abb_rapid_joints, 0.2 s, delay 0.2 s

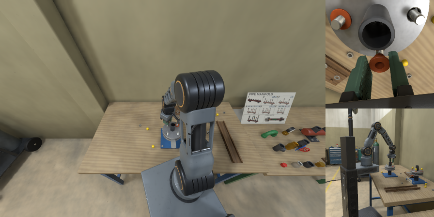R joints 8 17 126 1 37 140, 412 -49 1000, 0 1 -100, -52 85 1, 27. Torso joints 583. Base. Head -21 48. Camera 14 138 1610, 63 -24 -74, -36 -93 0
MoveAbsJ [8.2,17.0,126.3,0.7,36.8,139.7], vmax, fine, tool0;
g_MoveTo 26.8;
Set_torso [583.5];
Set_base [0.0,0.0,0.0];
Set_head [-20.9,47.7];

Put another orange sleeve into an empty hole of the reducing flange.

MoveAbsJ [8.2,18.6,126.5,0.7,35.0,139.6], vmax, fine, tool0;
g_MoveTo 0.3;
